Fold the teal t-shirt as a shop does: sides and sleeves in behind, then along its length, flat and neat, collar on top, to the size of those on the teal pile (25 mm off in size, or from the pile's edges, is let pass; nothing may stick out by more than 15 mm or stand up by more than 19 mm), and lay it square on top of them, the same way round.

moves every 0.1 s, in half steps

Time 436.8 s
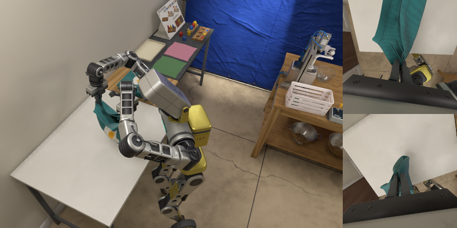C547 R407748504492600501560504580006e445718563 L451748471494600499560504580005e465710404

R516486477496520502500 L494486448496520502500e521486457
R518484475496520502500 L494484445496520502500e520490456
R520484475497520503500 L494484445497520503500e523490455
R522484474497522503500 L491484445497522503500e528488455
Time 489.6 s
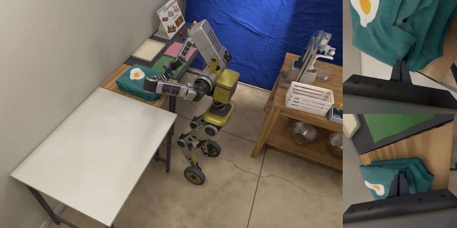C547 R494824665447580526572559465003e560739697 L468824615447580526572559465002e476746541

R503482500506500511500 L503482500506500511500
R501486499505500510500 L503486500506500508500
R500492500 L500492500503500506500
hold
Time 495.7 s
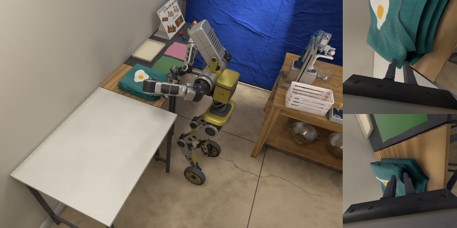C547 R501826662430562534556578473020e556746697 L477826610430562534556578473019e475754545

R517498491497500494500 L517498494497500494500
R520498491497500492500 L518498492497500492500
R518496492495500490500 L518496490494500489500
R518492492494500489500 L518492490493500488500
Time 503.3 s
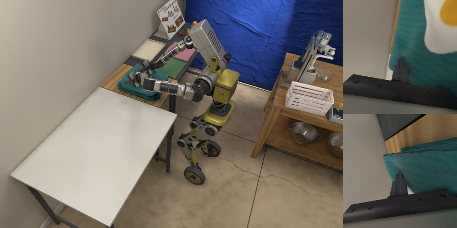C547 R443824679426557535552582475000e543759685 L420824639427558536552582475000e474759558

R500470500 L500470500
R501466501 L501466501e503476497
R500464500 L503462500e504470496
R500462500 L503460500
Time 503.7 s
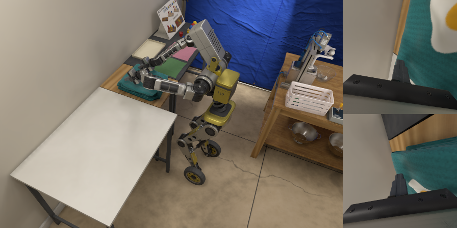C547 R444817679426557535552582475000e544755686 L420817639426558536552582475000e475754557

R503460500 L503460500499500499500
R506460497491500492500 L506460500500502489500
R508460494484496485500 L510458498501504479500
R512458493478494482500e519462509 L518458495501506473500
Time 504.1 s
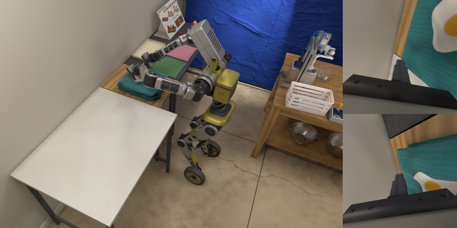C547 R445808678429565529558576470000e547749687 L422808639434565537560576474000e476748554

R520460491477492481500 L525458494500506470500
R525458488475492480500 L532460492502506469500
R531460485475492480500 L538460489500506467500
R538460483474492481500 L545460490500506467500
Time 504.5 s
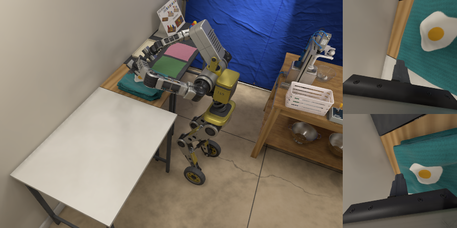C547 R451799676438578512569561462000e551744691 L430800637452578540574561471000e477743548

R540460483474492481500 L549460489502506469500
R543462483477492481500 L552462486500506470500
R542466482478492482500 L552464483500506470500
R545468482480492484500 L552466486501506473500
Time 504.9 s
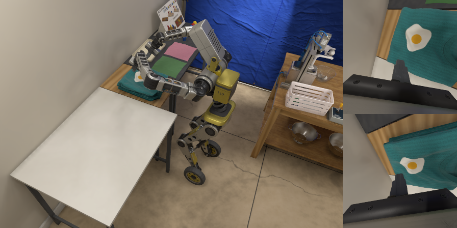C547 R460791672449586495579544457000e557742695 L440791634472586543584544468000e478741543

R543468483480494484500 L552470486501506476500e506488481
R541470486481494485500 L549472486499504477500
R538474486484494488500 L545472487501504479500
R534478488487496488500 L541476489501504482500
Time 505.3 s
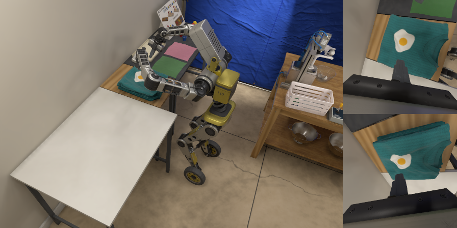C547 R469785669458589481584531456000e561741698 L451785631487589544589530465000e479739539

R529480489488496489500 L535482489501504484500
R517488494 L521490495
L507498498498500496500
L500500500
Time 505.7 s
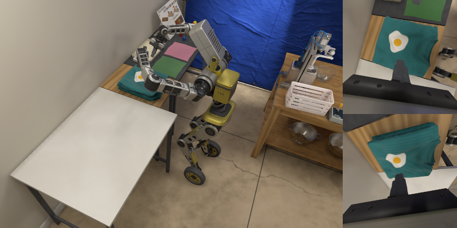C547 R472783668462589477586526456000e562741699 L455783630493590544590525464000e480739537

hold
R500502500 L499502501
R493508504503502503500 L490508505500500506500
R482516510507502507500 L480516506500498511500
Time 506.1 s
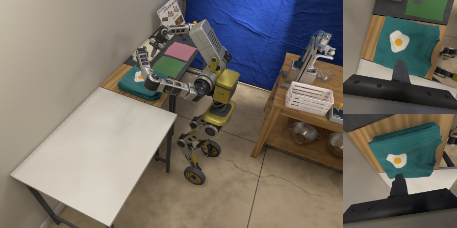C547 R471784668460589479585527455000e562741699 L453784631490589544589527465000e479739537

R474522514512504508500 L472522507498496514500
R472524515513504509500 L468524508499496516500
R468526517514504511500 L464526510499496518500
R465530520516506512500e487498488 L459530511499496521500
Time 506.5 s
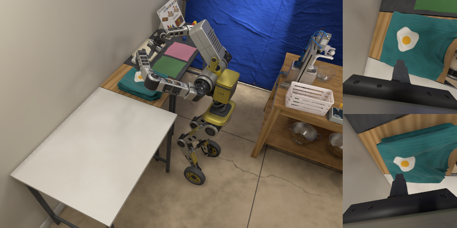C547 R464790671454588489582538456000e559742698 L446790633478588543587538467000e479739540

R463532522517506514500 L455532513499496521500
R460532523519506515500 L454534511498496523500
R460534523520508513500 L451534511498496526500e498500523
R458536524520508513500 L451536511498494526500
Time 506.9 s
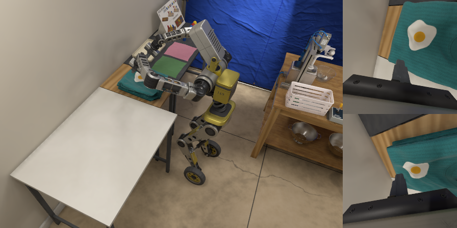C547 R456797676445583504575552459000e556743695 L436797635462583541580552469000e478741544

R457536525520506516500 L451534511499494524500
R458536524520506516500 L452536513499494524500
R460532523520506513500 L451534511499494524500
R461532524520508513500 L454532511499496524500
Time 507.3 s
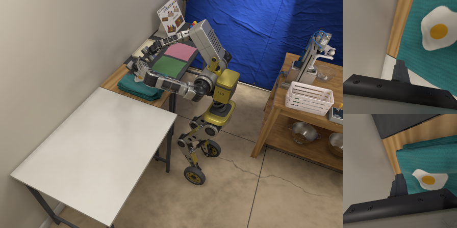C547 R447804682437575518567565464000e550746690 L425805638446575538571565471000e477743550

R464532521517506514500 L456530511499496524500
R465528520517506514500 L459528511498496523500
R468524517516506512500 L464524512499496518500
R472522515514504511500 L466524510499496518500
